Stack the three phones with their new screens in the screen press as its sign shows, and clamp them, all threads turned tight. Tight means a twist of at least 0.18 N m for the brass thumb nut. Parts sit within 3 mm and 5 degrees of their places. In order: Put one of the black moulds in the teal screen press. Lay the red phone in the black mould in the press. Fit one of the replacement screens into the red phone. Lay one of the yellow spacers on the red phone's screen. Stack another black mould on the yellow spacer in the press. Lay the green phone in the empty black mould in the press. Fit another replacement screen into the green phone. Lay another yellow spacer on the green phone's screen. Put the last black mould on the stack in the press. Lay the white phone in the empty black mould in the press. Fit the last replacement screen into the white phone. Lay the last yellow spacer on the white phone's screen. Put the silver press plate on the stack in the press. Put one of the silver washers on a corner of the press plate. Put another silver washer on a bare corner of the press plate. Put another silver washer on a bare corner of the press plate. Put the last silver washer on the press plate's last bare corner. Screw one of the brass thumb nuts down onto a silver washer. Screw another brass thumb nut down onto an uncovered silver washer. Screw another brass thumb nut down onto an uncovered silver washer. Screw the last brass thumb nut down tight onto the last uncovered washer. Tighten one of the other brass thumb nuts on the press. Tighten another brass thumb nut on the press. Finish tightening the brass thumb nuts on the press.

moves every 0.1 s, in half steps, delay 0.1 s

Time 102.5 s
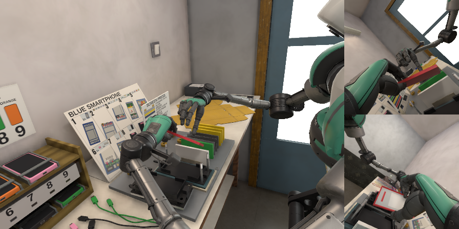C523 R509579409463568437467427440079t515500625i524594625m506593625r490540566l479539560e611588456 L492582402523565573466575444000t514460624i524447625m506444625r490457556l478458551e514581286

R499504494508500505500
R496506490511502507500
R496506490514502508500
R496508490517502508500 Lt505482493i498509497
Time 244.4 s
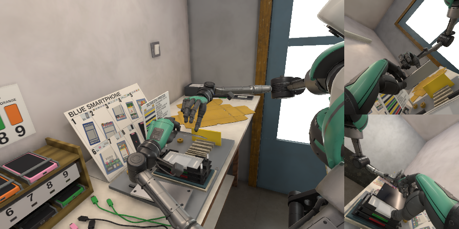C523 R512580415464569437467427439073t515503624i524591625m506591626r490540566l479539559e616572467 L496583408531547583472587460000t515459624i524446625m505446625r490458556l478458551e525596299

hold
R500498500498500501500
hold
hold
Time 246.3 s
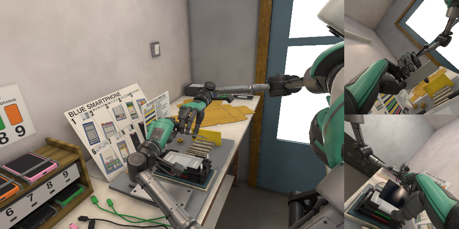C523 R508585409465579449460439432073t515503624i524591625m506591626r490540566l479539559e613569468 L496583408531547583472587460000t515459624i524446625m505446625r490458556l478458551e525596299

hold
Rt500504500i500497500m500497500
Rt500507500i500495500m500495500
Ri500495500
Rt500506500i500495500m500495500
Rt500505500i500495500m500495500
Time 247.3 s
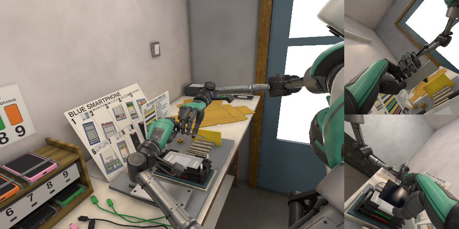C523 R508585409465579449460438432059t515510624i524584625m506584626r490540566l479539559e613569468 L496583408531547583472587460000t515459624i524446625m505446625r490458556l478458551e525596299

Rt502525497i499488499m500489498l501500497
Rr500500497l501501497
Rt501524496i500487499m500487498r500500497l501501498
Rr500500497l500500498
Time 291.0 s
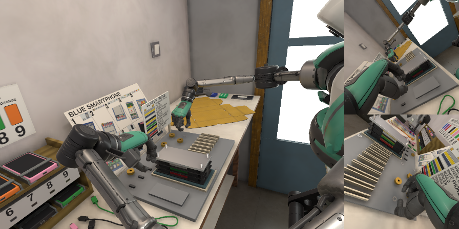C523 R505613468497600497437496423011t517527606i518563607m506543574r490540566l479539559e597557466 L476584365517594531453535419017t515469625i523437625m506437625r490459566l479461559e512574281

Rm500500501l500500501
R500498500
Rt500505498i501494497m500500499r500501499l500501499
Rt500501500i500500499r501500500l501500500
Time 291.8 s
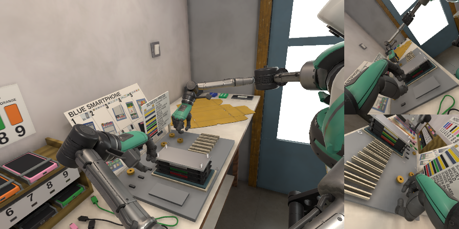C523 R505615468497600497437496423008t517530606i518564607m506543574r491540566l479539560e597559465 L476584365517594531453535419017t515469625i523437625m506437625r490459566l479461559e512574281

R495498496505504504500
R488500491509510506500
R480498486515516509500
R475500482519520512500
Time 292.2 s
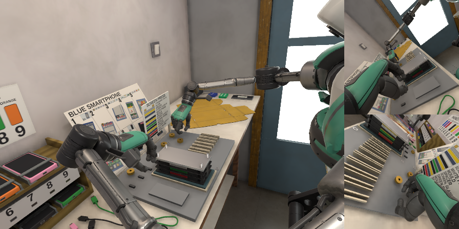C523 R503615467494600502433497426009t517530606i518564607m506543575r491540566l479539560e599558466 L476584365517594531453535419017t515469625i523437625m506437625r490459566l479461559e512574281

R470498478521522515500
R469498477522524517500
R469498477522524517500
R468498478522524517500
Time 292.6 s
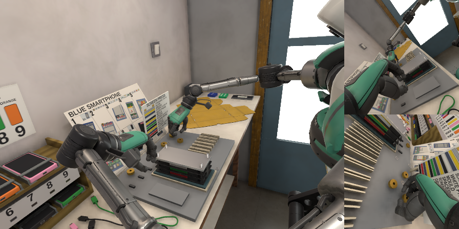C523 R496615464485597519422500437009t517530606i518564607m506543575r491540566l479539560e603557468 L476584365517594531453535419017t515469625i523437625m506437625r490459566l479461559e512574281

R468498478524524516500e490480499
R467500476524524516500e484482496
R468500475522524517500
R470500478519522516500
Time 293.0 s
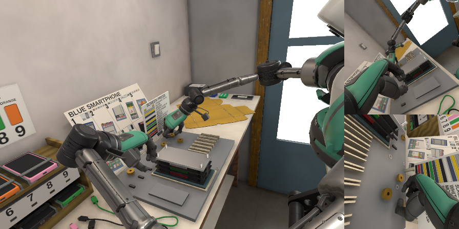C523 R489615460480591537413500452009t517530606i518564607m506543575r491540566l479539560e601554468 L476584365517594531453535419017t515469625i523437625m506437625r490459566l479461559e512574281

R475498482517518513500
R482498490512514509500
R489498493509510506500
hold
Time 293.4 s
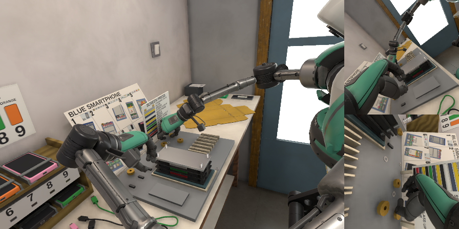C523 R485615457478585548407498462009t517530606i518564607m506543575r491540566l479539560e597556466 L476584365517594531453535419017t515469625i523437625m506437625r490459566l479461559e512574281

hold
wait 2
R500516500
R499530498
R499532498
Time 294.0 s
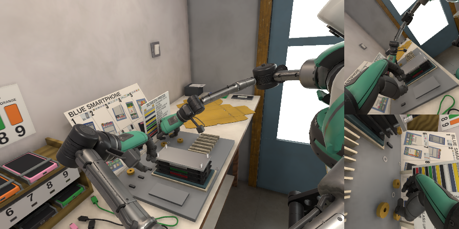C523 R484616457478584550407497464009t517530606i518564607m506543575r491540566l479539560e596557465 L476584365517594531453535419017t515469625i523437625m506437625r490459566l479461559e512574281

R500522500
R500514500
hold
Ri500500501
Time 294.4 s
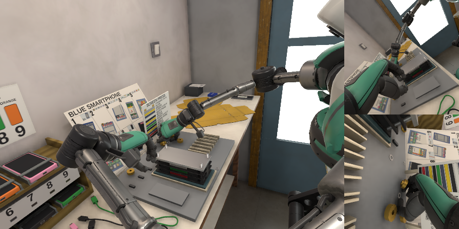C523 R484620457478584550407497464009t517530606i518564607m506543575r491540566l479539560e595559464 L476584365517594531453535419017t515469625i523437625m506437625r490459566l479461559e512574281

hold
Rt500503500i500498501
Rt500505500i500495500
hold
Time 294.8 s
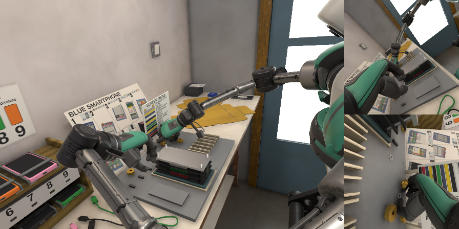C523 R484620457478584550407497464008t517530606i518564608m506543575r491540566l479539560e595559464 L476584365517594531453535419017t515469625i523437625m506437625r490459566l479461559e512574281

Ri501494500
Ri501494500
Rt500501500
Rt500502500i501494499
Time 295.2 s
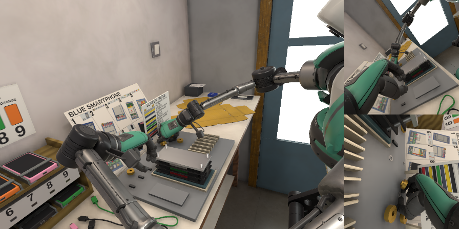C523 R483620457478584550407497464002t517535606i518560609m506543575r491540566l479539560e595559464 L476584365517594531453535419017t515469625i523437625m506437625r490459566l479461559e512574281

Rt500502500i501494499
Rt500498500i500498499
R505506501t501500498i501496497m500500499r499500499l500500499
Rt501503497i501494496m500500497r500500497l500500497
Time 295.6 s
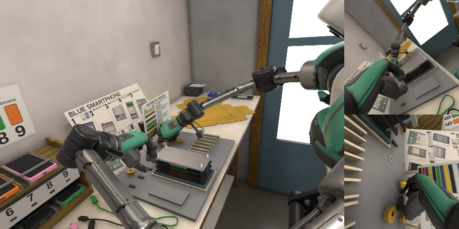C523 R483620457478584550407497464000t517535607i518559609m506543575r491540566l479539560e595559464 L476584365517594531453535419017t515469625i523437625m506437625r490459566l479461559e512574281

Rt501504498i501494497
Rm500500497r500500497l501500497
Rm500500497r500500497l501500497
Rm500500497
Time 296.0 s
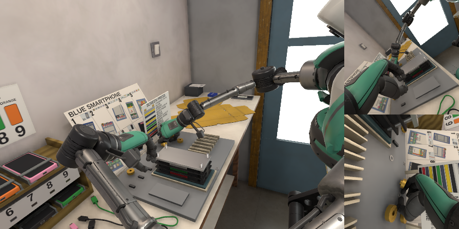C523 R484620457478584550407497464001t517534606i518558608m506543572r491540563l479539557e595559464 L476584365517594531453535419017t515469625i523437625m506437625r490459566l479461559e512574281

Rm500500497r500500497l500500498
Rm500500497r500500497l500500498
R500498500
R501486502m500500497r499501498l500501498
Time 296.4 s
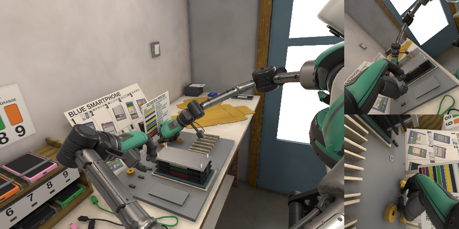C523 R484620457478584550407497464001t517534606i518558608m506543567r491539559l479539554e595559464 L476584365517594531453535419017t515469625i523437625m506437625r490459566l479461559e512574281

R503470501
R503440501t500504498i501496498m500501498l500501499
R502414499t500503498i500497499m500501500r500502500l500501500
R503400489502496499500m500501501r500502501l500501501
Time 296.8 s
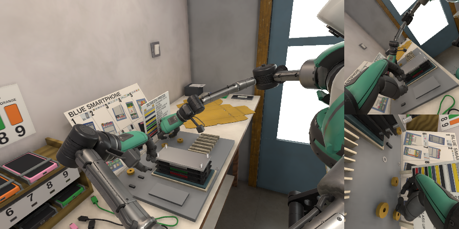C523 R484612457478584550407497464002t518534607i518557608m506544565r490540558l479540552e596557465 L476584365517594531453535419017t515469625i523437625m506437625r490459566l479461559e512574281

R505402474501492497500m500500502r500501502l500500502e505454509
R509428443499486498500t500503499m500500502e503466505
R515462413500480500500e498482501
R519488397500476500500
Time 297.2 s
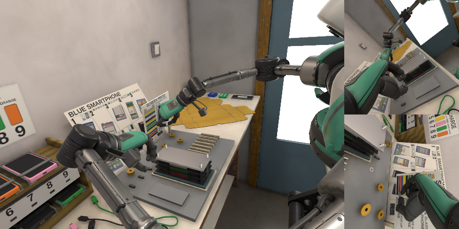C523 R486595449475584548410498457002t517534606i518557608m506544567r490542560l478540554e597549467 L476584365517594531453535419017t515469625i523437625m506437625r490459566l479461559e512574281

R519496392500474500500
R518500391499472498500
R519502392500472500500
R519502392500474500500e479500489
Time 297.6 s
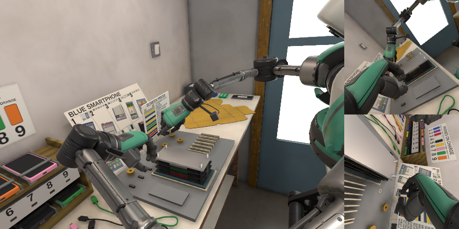C523 R489594426466584543420498441002t517534607i518557608m507544567r490542560l478540554e595549466 L476584365517594531453535419017t515469625i523437625m506437625r490459566l479461559e512574281

R520502394500474500500e474498485
R517506405499476498500e473502483
R514514423497482499500e477510486
R508524455498490501500
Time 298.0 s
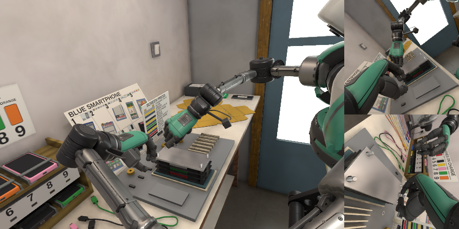C523 R492596406460584537431499427002t517534607i518557608m507544567r490542560l478540554e590549463 L476584365517594531453535419017t515469625i523437625m506437625r490459566l479461559e512573281

R504528484500496500500
R502526499500498500500
R500524500
R500516500
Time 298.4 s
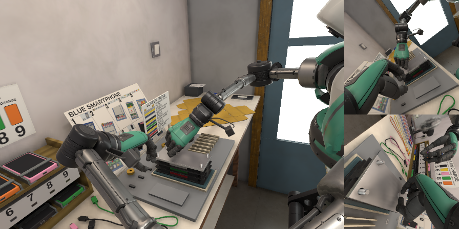C523 R493601402458584535434498425002t517534607i518557608m507544567r490542560l478540554e589552462 L476584365517594531453535419017t515469625i523437625m506437625r490459566l479461559e512574281

R500506500
hold
Rt501504498
R500500500500500500500i501496498r500500499
Rm500500499l501500499
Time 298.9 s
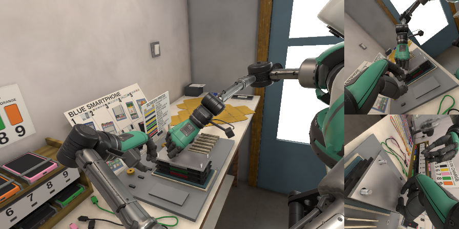C523 R493602402458584535434498425002t517534606i518557608m507544567r490542560l478540554e589553462 L476584365517594531453535419017t515469625i523437625m506437625r490459566l479461559e512574281

hold
Rr500501499
hold
R500500500
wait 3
Rt500502499i500498499
Rt500499500i500501500
hold
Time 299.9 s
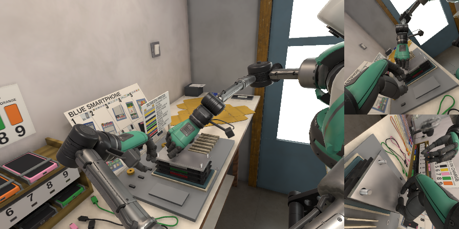C523 R493602402458584535434498425002t517534606i519557608m507544566r490542559l479540553e589553462 L476584365517594531453535419017t515469625i523437625m506437625r490459566l479461559e512574281

Rt500498500i500502500
Rt500497500i500503500
Rt500496500i499505500
Ri499505500
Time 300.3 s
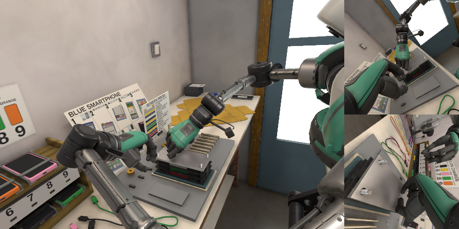C523 R493602402458584535434498425006t517531606i519559608m507544566r490542559l479540553e589553462 L476584365517594531453535419017t515469625i523437625m506437625r490459566l479461559e512574281

Rt500499500
Ri500502500m500500503r500500502l500500502
Rm500499505r500500503l500499504
Rm500499505
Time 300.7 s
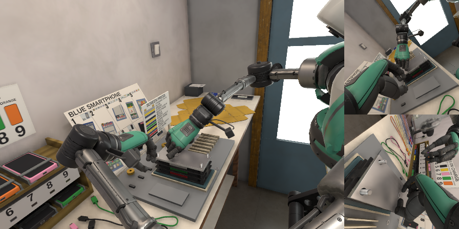C523 R493602402458584535434498425010t517529606i518564608m507544567r490542560l479540554e589553462 L476584365517594531453535419017t515469625i523437625m506437625r490459566l479461559e512574281

Rm500500504r500500502l500499504
R500494500498498497500m500500503r500500502l500500502
R501486502494496490500m500500503l500500502
R499484503487492482500r500500502
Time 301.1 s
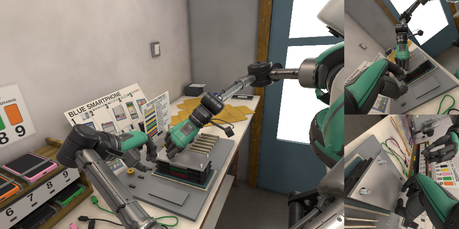C523 R493601402459585534434498425009t517529606i518564608m507543573r490542563l478539558e589552462 L476584365517594531453535419017t515469625i523437625m506437625r490459566l479461559e512574281

R498488504483490475500
R498494501481488472500r500499501
R498494501478486471500r500499501
R498494501477486470500
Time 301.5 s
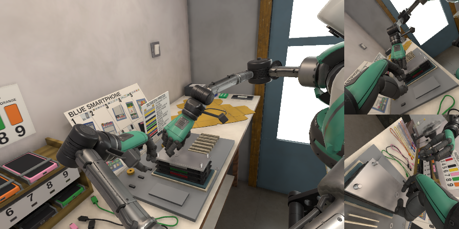C523 R493599402472594521440500420009t517529606i518564608m507543574r490542564l478539559e587549461 L476584365517594531453535419017t515469625i523437625m506437625r490459566l479461559e512574281

R498494501477486470500r500499501
R497496499478486471500
R499496498480488475500r500499501
R500496500486490481500
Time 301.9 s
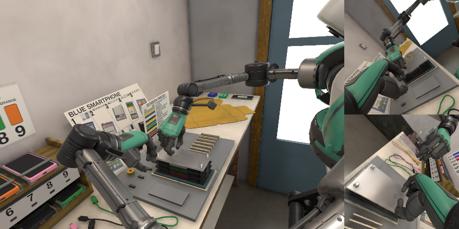C523 R493599401491600503448497415009t517529606i518564608m507543574r490541565l478539559e584551458 L476584365517594531453535419017t515469625i523437625m506437625r490459566l479461559e512574281

R500498500493494488500
R500498500496498493500
hold
R502500499500500500500
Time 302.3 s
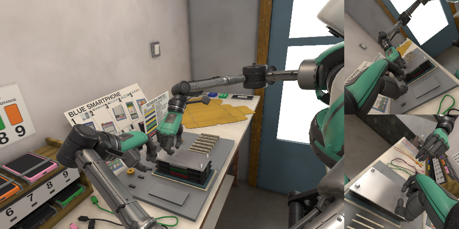C523 R493598401499600497451497413009t517529606i518564608m507543574r490540566l478539559e581553456 L476584365517594531453535419017t515469625i523437625m506437625r490459566l479461559e512574281

hold
hold
R502506499
R505518497
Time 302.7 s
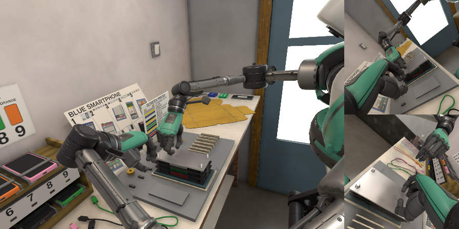C523 R494598401498600497451496413009t517529606i518564608m507543574r490540566l478539559e581553456 L476584365517594531453535419017t515469625i523437625m506437625r490459566l479461559e512574281

R505524497e504504502
R503522498
R500512500
hold
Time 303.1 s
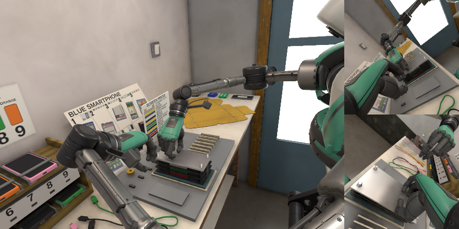C523 R494602400498600497451497413009t517529606i518564608m507543574r490540566l478539559e581554456 L476584365517594531453535419017t515469625i523437625m506437625r490459566l479461559e512574281

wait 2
R500502500t500505500i500495500
hold
Ri500495500
Ri500495500
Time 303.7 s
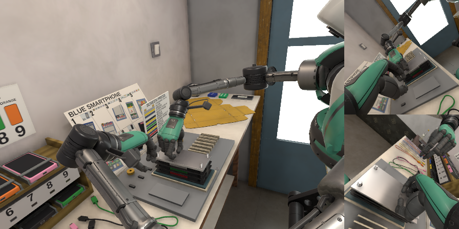C523 R494603400498600497451497413004t517532606i518561608m507543574r490540566l478539559e581554456 L476584365517594531453535419017t515469625i523437625m506437625r490459566l479461559e512574281

Ri500495500
Rt500498500i500499500
R501504502t500501498i500498498m500500499r500500499l501500499
Rt501503498i501497498m500500497r500500497l501500497
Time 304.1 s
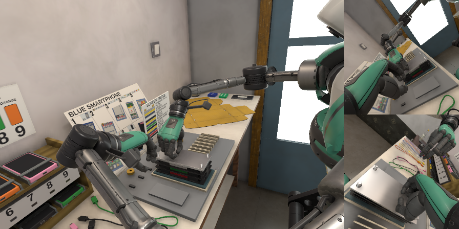C523 R494603400498600497451496413003t517533607i518558608m507543574r490540566l478539559e581554456 L476584365517594531453535419017t515469625i523437625m506437625r490459566l479461559e512574281

R501502502
Rt501504499i501496499m500500497r500500497
Rm500500497r500500497l500500498
Rt500504498m500500497l500500498
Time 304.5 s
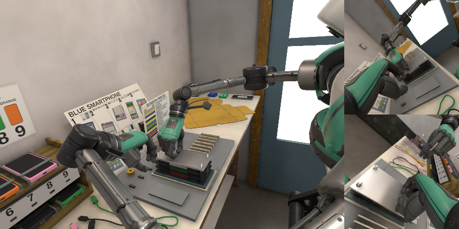C523 R494603400498600497451496413002t518534606i519558608m507543571r490540563l479539556e581554456 L476584365517594531453535419017t515469625i523437625m506437625r490459566l479461559e512574281

R500500500m500500497r500500497l500501498
R500492500
R502480499499498503500i500495498m500500497r500500497l500501498
R520470495499494503500
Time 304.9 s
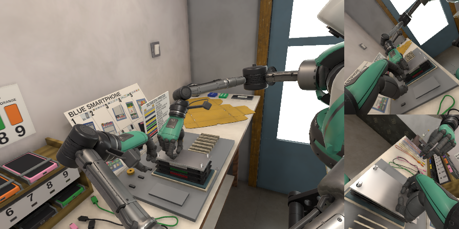C523 R494602400498600497451497413002t518534606i519558608m507543568r491540560l479540554e581554456 L476584365517594531453535419017t515469625i523437625m506437625r490459566l479461559e512574281

R551470488500490500500m500500497r500501498l500501498
R584478479500484500500t500502499i501496498m500501498
R605490476500480500500t500501499i501497498m500501500r499502500l500500501e553494538
R599502477500480500500m500501502r499501501
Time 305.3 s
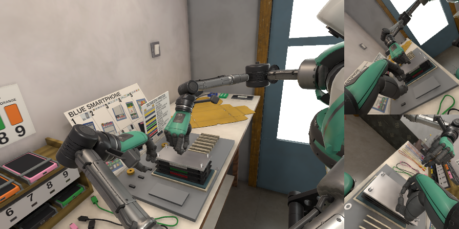C523 R503597398497600497457496410002t518534606i518558608m507544564r491541557l478541552e586553460 L476584365517594531453535419017t515469625i523437625m506437625r490459566l479461559e512574281

R579508480499484498500
R548510487499490498500t500502499i500496498
R522506494m500500499r500501500
Rm500500499
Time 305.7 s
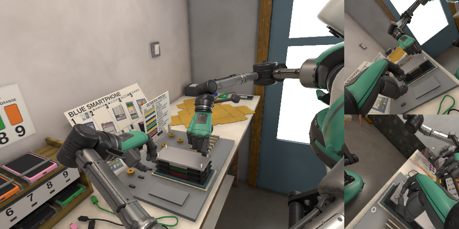C523 R520598394497600497467496406003t518534606i519558608m507544566r490541558l478541553e595553465 L476584365517594531453535419017t515469625i523437625m506437625r490459566l479461559e512574281

Rt500501499i500498499m500499500
Rm500500502r500500501
R498500501l501499501
R497502502m500500502r500499502
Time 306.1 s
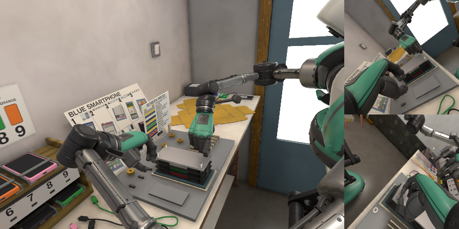C523 R520599394498600497468496405002t518534606i518558608m507544566r490542559l478541553e595553466 L476584365517594531453535419017t515469625i523437625m506437625r490459566l479461559e512574281

R497504502
R497504499
R497504499
R496502498
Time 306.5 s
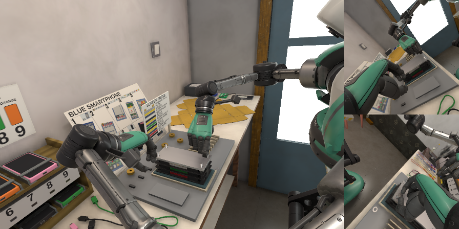C523 R520599394498600497468496405002t518534606i518558608m507544568r490541560l479540554e595554465 L476584365517594531453535419017t515469625i523437625m506437625r490459566l479461559e512574281

R499500498t500502499i501497498
R502500496
R504500500
R504500502
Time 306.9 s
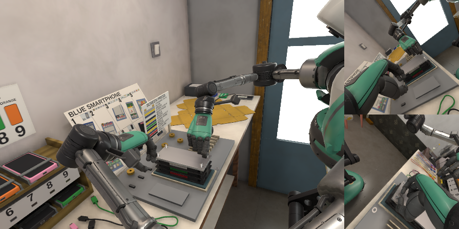C523 R519600394498600497468496405002t518534606i519558608m507544568r490541560l479540554e595554465 L476584365517594531453535419017t515469625i523437625m506437625r490459566l479461559e512574281

R503500505i500496499
R498502504m500500499r500500499
hold
R498500497i501496498l500501499
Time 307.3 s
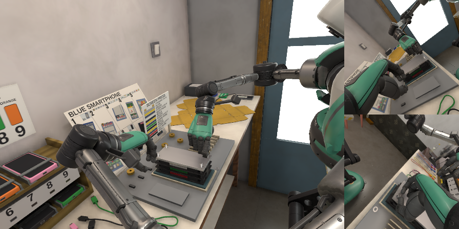C523 R520600394498600497468496405002t518534606i518558608m507544568r490541560l479540554e595554465 L476584365517594531453535419017t515469625i523437625m506437625r490459566l479461559e512574281

R501500497m500500499r500501499
Rt500503499
R502502499
Rm500500499r500500499
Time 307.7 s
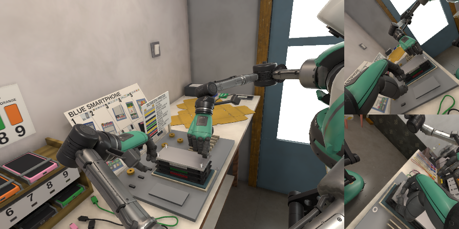C523 R519600394498600497468496405002t518533607i519557608m507544566r490542559l478541553e595554465 L476584365517594531453535419017t515469625i523437625m506437625r490459566l479461559e512574281

R500500500l500500499
hold
Rm500501499
R500502500i501496498r500501499
R500506500t500504498
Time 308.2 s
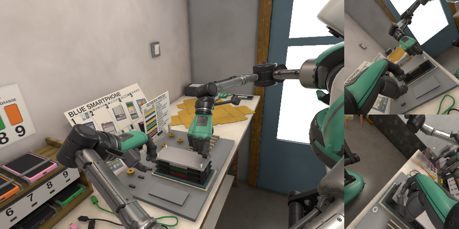C523 R519600394498600497468496405002t518533607i519557608m507544565r490542558l478541553e595554465 L476584365517594531453535419017t515469625i523437625m506437625r490459566l479461559e512574281

R502508499m500500499
R502508499l500501499
R502506499
Ri500495497r500500499
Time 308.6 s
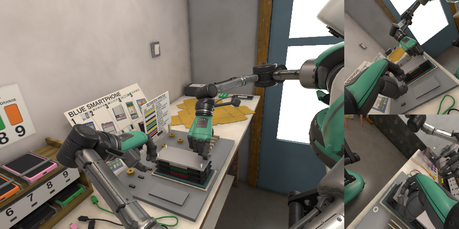C523 R520602394498600497468496405003t518533607i519557608m507545564r490543557l478541552e595555465 L476584365517594531453535419017t515469625i523437625m506437625r490459566l479461559e512574281

Rm500500499
R500500500
hold
Rt500502499i500498499
Rt500499500i500501500m500500501
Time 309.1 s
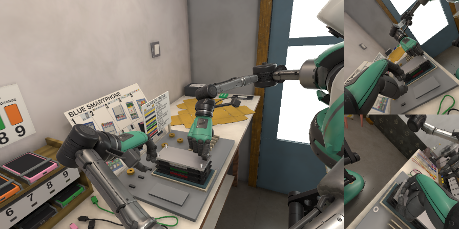C523 R519602394498600497468496405003t518533607i518557608m507545563r490543557l478542552e595555465 L476584365517594531453535419017t515469625i523437625m506437625r490459566l479461559e512574281

hold
Rt500498500i500502500
Rt500497500i499504500m500500501r500500501l500500501
Rt500499500m500499505r500499502l501498504
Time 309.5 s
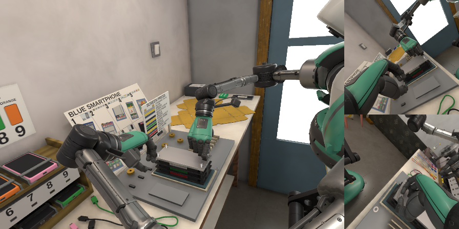C523 R519602394498600497468496405005t518532607i518559608m507545564r490543557l478542552e595555465 L476584365517594531453535419017t515469625i523437625m506437625r490459566l479461559e512574281

Rm500500506r500498506l500499503
Rt500501500i500501500m499500506r500499504l501498505
Rm499500505r500499503l500500503
Rm500500502r500500502
